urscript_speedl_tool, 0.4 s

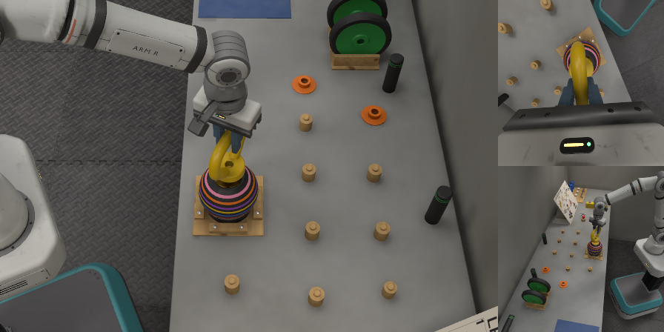R -34 948 690, 0 100 0, -90 0 44, 21. Camera 2041, 0 83 56, 100 0 0

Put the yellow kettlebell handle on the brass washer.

speedl(in_tool([0.001, 0.010, 0.015, 0.00, 0.00, 0.00]), a=5)
rq_move(255)
